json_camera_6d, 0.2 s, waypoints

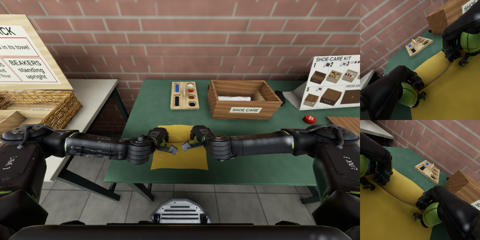R 67 100 592, -15 53 83, -12 -85 52, 15, tips 15 30 125, 21 62 125, 4 60 125, -13 60 122, -27 62 109. L -71 109 585, 14 52 84, -11 85 -51, 13, tips 15 -32 124, 21 -61 125, 4 -60 125, -12 -60 122, -28 -62 109. Base. Head 0 49. Camera 529, 0 -66 -75
{"right": {"position": [0.067, 0.100, 0.592], "rotation": [-0.980, 0.021, -0.196, -0.122, -0.847, 0.517], "gripper": 0.015, "thumb": [0.015, 0.030, 0.125], "index": [0.021, 0.062, 0.125], "middle": [0.004, 0.060, 0.125], "ring": [-0.013, 0.060, 0.122], "little": [-0.027, 0.062, 0.109]}, "left": {"position": [-0.071, 0.109, 0.585], "rotation": [0.983, 0.023, -0.183, -0.115, 0.852, -0.511], "gripper": 0.013, "thumb": [0.015, -0.032, 0.124], "index": [0.021, -0.061, 0.125], "middle": [0.004, -0.060, 0.125], "ring": [-0.012, -0.060, 0.122], "little": [-0.028, -0.062, 0.109]}, "base": [0.000, 0.000, 0.000], "head": [0.001, 0.852]}

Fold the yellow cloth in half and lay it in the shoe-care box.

{"right": {"position": [0.067, 0.099, 0.596], "rotation": [-0.981, 0.020, -0.193, -0.120, -0.844, 0.524], "gripper": 0.002, "thumb": [0.016, 0.043, 0.122], "index": [0.021, 0.058, 0.124], "middle": [0.004, 0.059, 0.124], "ring": [-0.013, 0.057, 0.122], "little": [-0.027, 0.059, 0.109]}, "left": {"position": [-0.071, 0.109, 0.588], "rotation": [0.982, 0.015, -0.188, -0.113, 0.845, -0.522], "gripper": 0.015, "thumb": [0.015, -0.031, 0.124], "index": [0.021, -0.060, 0.125], "middle": [0.005, -0.060, 0.125], "ring": [-0.013, -0.056, 0.122], "little": [-0.028, -0.058, 0.109]}, "base": [0.000, 0.000, 0.000], "head": [0.001, 0.852]}
